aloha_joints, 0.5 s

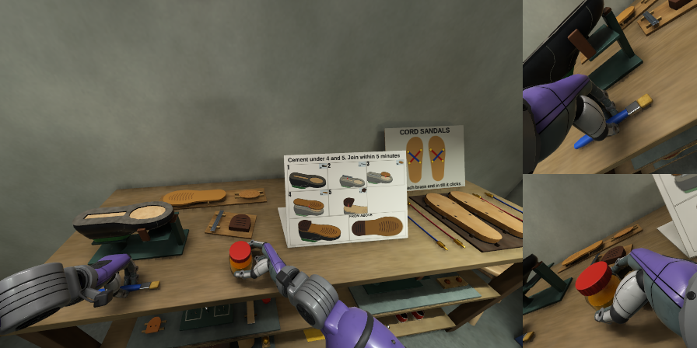R joints 29 23 -30 114 19 -32 76, 485 9 31, 23 87 -44, 97 -25 0, 56, tips 16 10 125, 24 82 125, 6 82 125, -10 43 56. L joints 75 78 -73 121 33 -52 62, 461 310 15, 1 4 -100, -100 0 -1, 10, tips 15 -32 124, 25 -57 126, 6 -58 126, -11 -43 56. Torso joints 403. Base. Camera 185 -11 506, 85 -10 -52, -12 -99 0
[1.302, 1.354, -1.275, 2.110, 0.575, -0.900, 1.082, 0.11, 0.015, -0.032, 0.124, 0.025, -0.057, 0.126, 0.006, -0.058, 0.126, -0.011, -0.043, 0.056, 0.510, 0.407, -0.527, 1.986, 0.328, -0.563, 1.322, 0.59, 0.016, 0.010, 0.125, 0.024, 0.082, 0.125, 0.006, 0.082, 0.125, -0.010, 0.043, 0.056, 0.403, 0.000, 0.000, 0.000]

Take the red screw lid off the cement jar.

[1.302, 1.353, -1.276, 2.110, 0.576, -0.899, 1.082, 0.30, 0.015, -0.020, 0.124, 0.026, -0.071, 0.126, 0.006, -0.070, 0.126, -0.011, -0.041, 0.060, 0.511, 0.407, -0.526, 1.986, 0.329, -0.563, 1.322, 0.44, 0.019, 0.058, 0.110, 0.023, 0.057, 0.121, 0.006, 0.058, 0.119, -0.010, 0.043, 0.056, 0.403, 0.000, 0.000, 0.000]
